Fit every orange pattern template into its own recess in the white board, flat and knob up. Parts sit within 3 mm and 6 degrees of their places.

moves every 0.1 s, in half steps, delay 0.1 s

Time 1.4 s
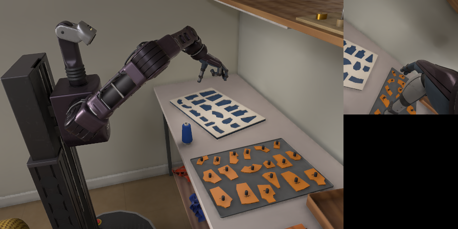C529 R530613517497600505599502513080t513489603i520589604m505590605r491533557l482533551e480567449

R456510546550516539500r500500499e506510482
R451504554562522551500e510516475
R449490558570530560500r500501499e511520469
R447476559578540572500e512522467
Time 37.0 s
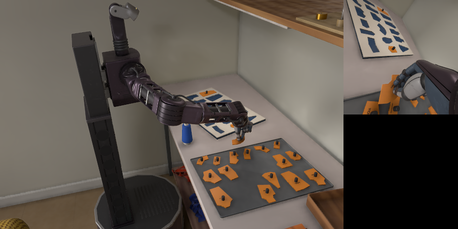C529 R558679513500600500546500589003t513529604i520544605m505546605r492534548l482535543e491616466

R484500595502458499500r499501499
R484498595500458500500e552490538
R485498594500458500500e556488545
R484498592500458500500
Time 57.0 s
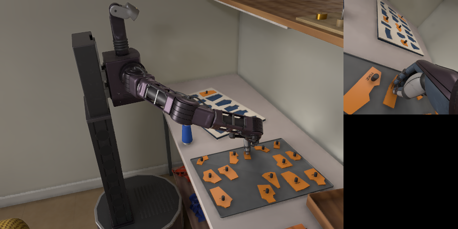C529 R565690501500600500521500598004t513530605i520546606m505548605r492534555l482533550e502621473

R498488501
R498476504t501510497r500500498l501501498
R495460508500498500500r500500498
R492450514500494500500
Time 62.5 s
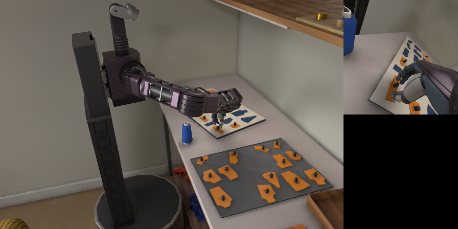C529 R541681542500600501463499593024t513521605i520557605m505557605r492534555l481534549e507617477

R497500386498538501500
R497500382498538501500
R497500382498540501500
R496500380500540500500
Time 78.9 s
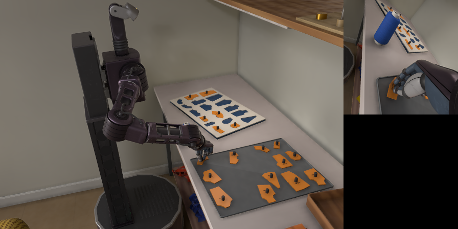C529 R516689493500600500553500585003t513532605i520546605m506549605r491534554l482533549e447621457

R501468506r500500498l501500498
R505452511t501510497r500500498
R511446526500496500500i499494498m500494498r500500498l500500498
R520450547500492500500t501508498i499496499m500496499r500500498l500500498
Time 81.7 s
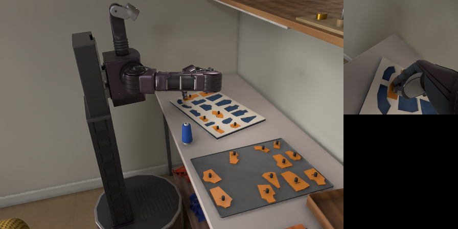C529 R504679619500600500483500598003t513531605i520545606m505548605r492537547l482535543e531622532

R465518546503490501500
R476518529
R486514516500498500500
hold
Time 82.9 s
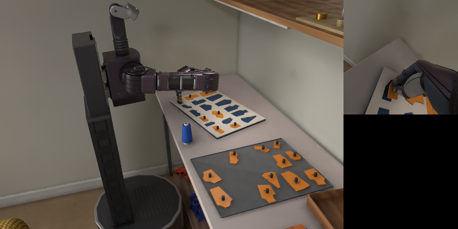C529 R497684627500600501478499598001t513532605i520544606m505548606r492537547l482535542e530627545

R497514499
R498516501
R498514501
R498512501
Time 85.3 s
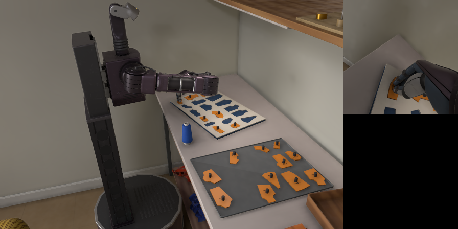C529 R497688627499600501483498598002t513532605i520544606m505549606r492537547l482535542e529631544

hold
R498504501
Rt499509497
hold
R498504501
hold
hold
R498500501
hold
hold
hold
R498500501
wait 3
Rt499507498i499497499m500495498
R498502501t500502500i500499500m500499500
R497504499t500499500i500501500m500501500
Rt500497500i500503500m500504500
Rt500495500i501507500m500506500
R498504501t500488499i501515500m500512500r500500501l500499501
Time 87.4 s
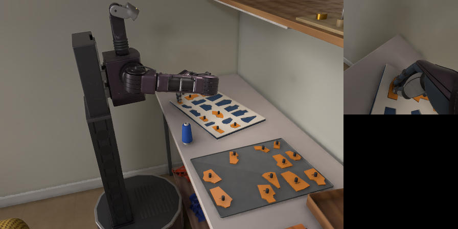C529 R497688627499600501483498598006t513530605i520546606m505551605r492537547l482535542e529631544

Rt500491500i499515499m500511500r500497503l500498504
Rt500494499i499508499m500504499r500498506l500499503
Ri499501500m500498500r500499504l501499505
Rr500500502
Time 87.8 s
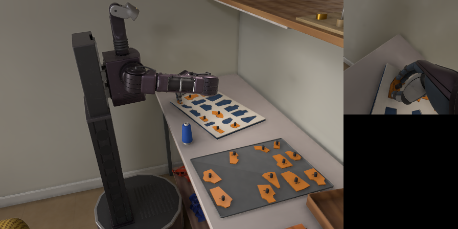C529 R497689627499600501483499598026t513521604i520559605m505560605r492534551l481533546e529631544

Rr500500502l501500503
Rt500500501i500499500
Rl500500502
R498498501r500500502
R498496501t500501500
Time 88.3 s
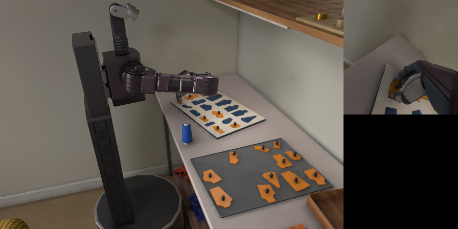C529 R497689627499600501483499598024t513520605i520558606m505557606r492534554l482533550e529631544

R498492501
R499484498
R503470493500502500500
R510460486500506500500
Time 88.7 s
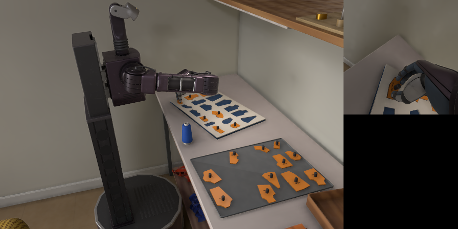C529 R497686627499600501483499599023t513521605i520557606m505557606r492534555l482533550e530629543

R524468471500514500500
R537484453499520498500
R552494432499528498500
R561496420500534500500
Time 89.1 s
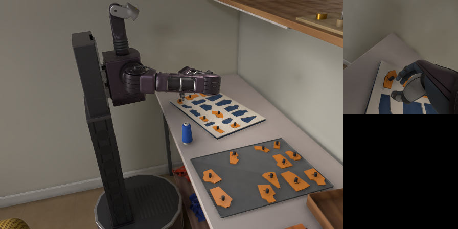C529 R503681620500600501493499600023t513521605i520557606m505557606r492534555l482533550e531627537

R564498410498538501500e491492395
R564498406498538501500
R564496401497538499500
R559496402499538498500
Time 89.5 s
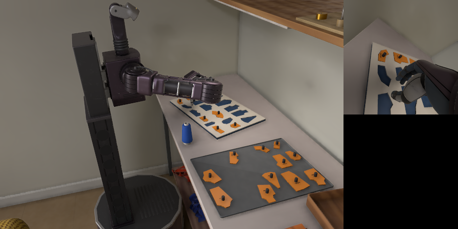C529 R516681602499600501518499598023t513521605i520557606m505557606r492534555l482533550e529626517

R558496400499538498500
R554496398500538500500
R553496396498538501500
R550496396498538501500e443482413
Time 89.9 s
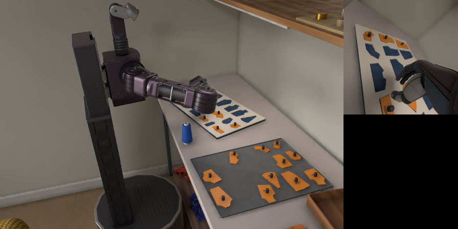C529 R527680582500600501543499590023t513521605i520557606m505557606r492534555l482533550e521625496

R548496395497538499500e440480419
R544496393499538498500e435482425
R539496393499538498500
R538494391500538500500
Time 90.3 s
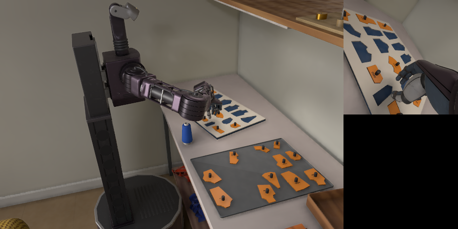C529 R537679561500600501565499576023t513521605i520557606m505557606r492534555l482533550e509622480

R536496391498538501500
R534498389498538501500
R530498389498538501500
R527498389497538499500
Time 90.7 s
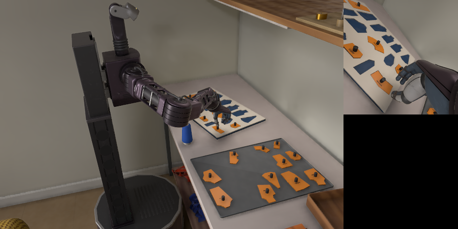C529 R544679536500600501584500554023t513521605i520557606m505557606r492534555l482533550e492619466

R526500387497538499500
R523502389500538500500
R519506394500536500500
R515508403498532501500
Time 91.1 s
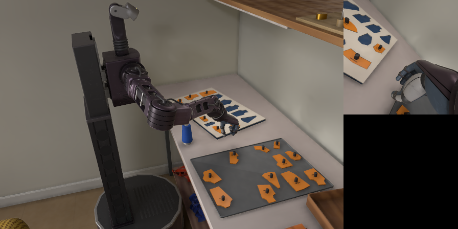C529 R549679514500600501595500531023t513521605i520557606m505557606r492534555l482533550e480617461

R511514420497528499500
R507516439499522498500
R503516460500514500500
R501514478500508500500
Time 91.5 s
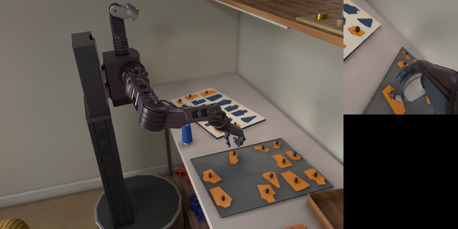C529 R551682501500600500599500517023t513521605i520557606m505557606r492534555l482533550e476616460

hold
R500502500
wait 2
R499502503
R499514503
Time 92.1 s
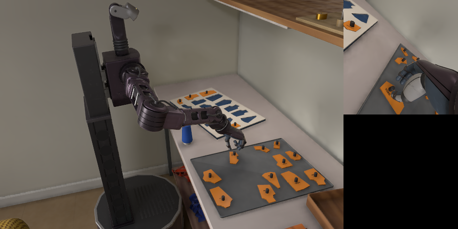C529 R551683499500600500599500515023t513521605i520557606m505557606r492534555l482533550e476616459

R499528503
R501530502
R501526502t500506500i500494500m500495500
R498516501
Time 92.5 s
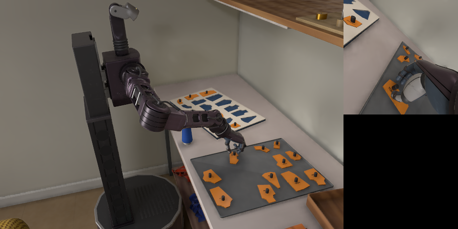C529 R551688499500600500599500515023t513521605i520557606m505557606r492534555l482533550e477617460

R498508501i500494500m500494500
Rt500505500i500494500m500494500
Rt500505500i500494500m500494500
R499502503t500505500i500494500m500494500
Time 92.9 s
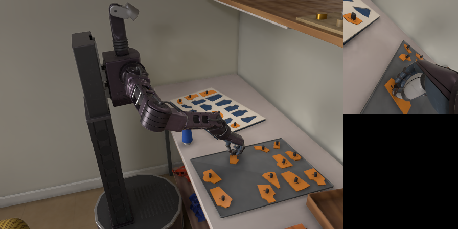C529 R551690499500600500599500515009t513528605i520550606m505550606r492534555l482533550e478617460

Ri500493500m500494500
Rt500502499i499497499m500498499
Rt501507498i499496498m500498498r500500499l500500499
R500500500t501512495i498495497m500497497r500500497l500500498
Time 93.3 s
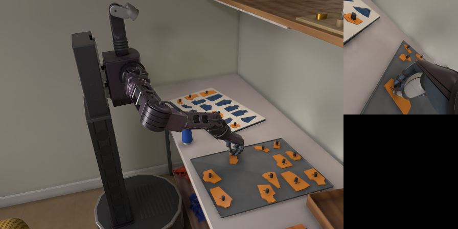C529 R551690499500600500599500515005t513529605i521546606m505546606r492534555l482533550e478617460

R500496500t501512496l501500498
R501488502m500496498l501500498
R499478503r500500498l501500498
R498462508m500495498r500500498
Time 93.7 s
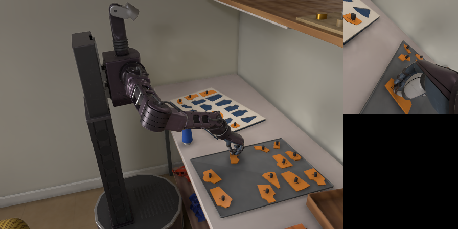C529 R551689499500600500599500515003t512531604i520547606m505547605r492534553l483533548e478617460

R497450518498498501500
R497454540498494501500t502509497r500500498l500500498
R491468562500490500500
R487484586500486500500
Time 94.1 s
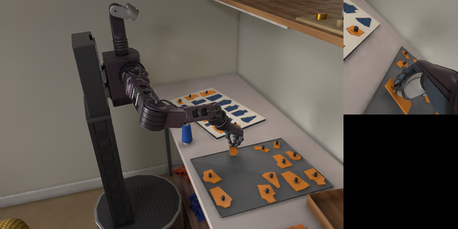C529 R550680504499600499599501517003t513531604i520547606m505547605r492534550l483533546e477616460

R485492601500482500500t501510497r500500498l500500498
R480498611500480500500
R475500615500480500500
R470500615502480499500e568508533
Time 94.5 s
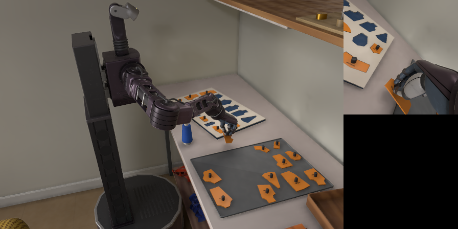C529 R547679523500600499596500529003t513531604i520547606m505546605r492534548l482533544e485618463

R468500614502480499500r499501499l500501499
R467498613500480500500
R461500611500480500500
R460500610500480500500
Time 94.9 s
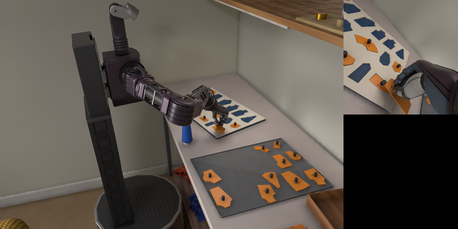C529 R541679546500600500591500541003t513531604i520547606m505546605r491535547l482534543e499620471

R456500610500480500500
R452500608500480500500r500501499l500501500e571514580
R451498606502480499500e566514586
R447498604502480499500e561512594
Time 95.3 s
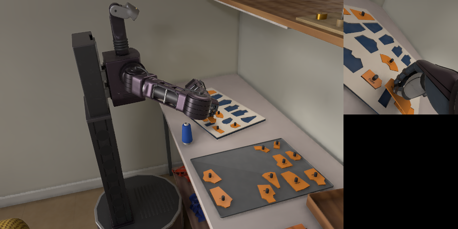C529 R532679567501600500585500553003t513531604i520547606m505546605r491535547l482534543e514624485

R444500603501478502500e558498605
R445502598501480502500e554476610
R447506589500482500500e548460614
R454510574500484500500e534464599
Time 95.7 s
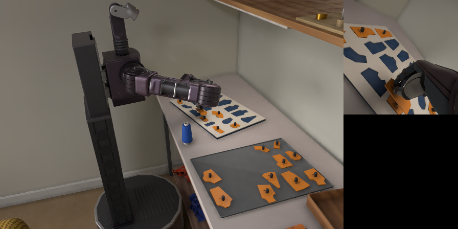C529 R522679586500600500577500564003t513531604i520547606m505546605r491536547l482535543e526623505

R462516557500488500500e520478584
R475518535500492500500e511496548
R485516521
R492510510500498500500
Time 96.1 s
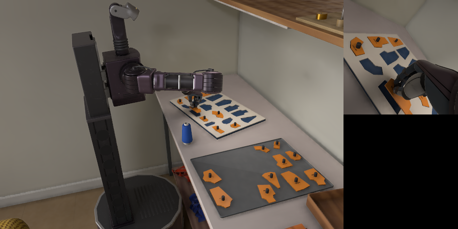C529 R516682596500600500572500570003t513531604i520547606m505546605r491536547l482535543e531619522

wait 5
R498500501
hold
hold
R497510499500502500500
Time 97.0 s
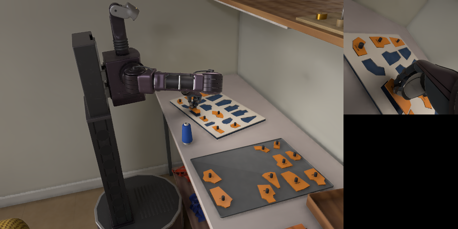C529 R515683597500600500571500570003t513531604i520547606m505546605r491536547l482535543e531620523

R497518499500504500500
R497520499498504501500
R498516501
R498514501t502510497
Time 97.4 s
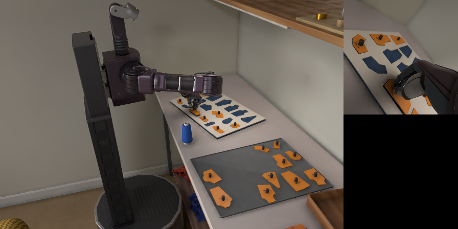C529 R515687597500600500573500569003t513531604i520547606m505546605r491536547l482535543e531622524

R498512501
hold
hold
hold
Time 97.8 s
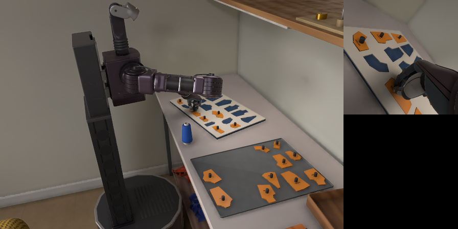C529 R515689597500600500573500569003t513531604i520547606m505546605r491536547l482535543e530624524

R498500501t501507498i499495499m500496499
Rt500502499i500498499m500499499
Rt500499500i500501500m500501500
Rt500497500i500503500m500503500
Rt500495500i500505500m500505500
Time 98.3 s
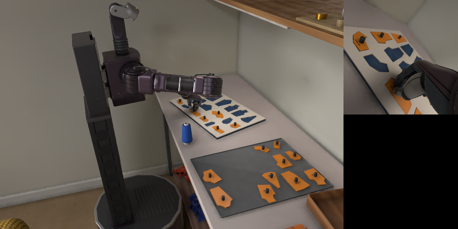C529 R515689597500600500573500569006t513529605i521548606m505548605r491536547l482535543e530624524

Rt500490500i499512500m500512500r500500503l501498502
Rt500493500i499510500m500510500r500499503l501498505
Ri499506500m500506500r500498506l500499504
Rm500501500r500499503l500500502
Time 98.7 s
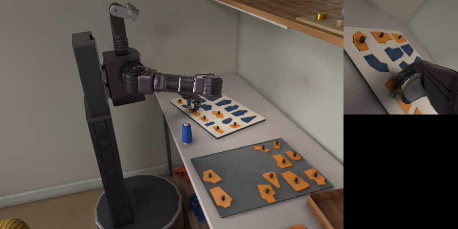C529 R515689597500600500573500569024t513521605i520558606m505558605r491535550l482533546e530624524

Ri500499500l500500501
Rr500500502l500500501
R498498501
Rl500500501
Rr500500502l501500501
R498498501l501500501
R498492501l501500501
